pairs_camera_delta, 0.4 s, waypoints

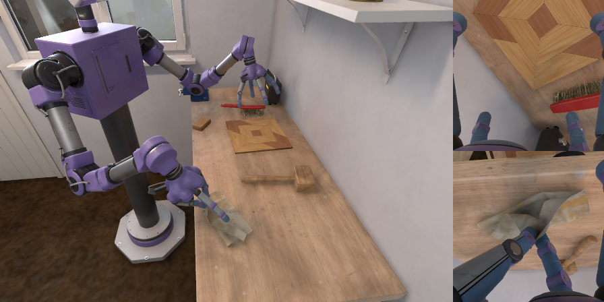R -84 190 828, 41 68 61, 59 -71 39, 0, tips 0 3 178, 116 0 177, 5 16 184, -116 0 177. L 173 -284 1261, 29 87 41, -94 34 -6, 195, tips 0 110 179, 110 0 179, 0 -110 179, -110 0 179. Camera 754, 1 -78 -63

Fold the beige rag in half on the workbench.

R: position x=+18 y=-20 z=+12 rotation rx=-6.3 ry=-15.0 rz=-3.3 thumb thumb_x=+0 thumb_y=+25 thumb_z=-17 index index_x=+0 index_y=+0 index_z=+0 middle middle_x=-5 middle_y=-48 middle_z=-37 ring ring_x=+0 ring_y=+0 ring_z=+0 | L: position x=+0 y=+0 z=+0 rotation rx=-0.1 ry=+0.0 rz=+0.0 index index_x=+0 index_y=+0 index_z=+0 middle middle_x=+0 middle_y=+0 middle_z=+0 ring ring_x=+0 ring_y=+0 ring_z=+0
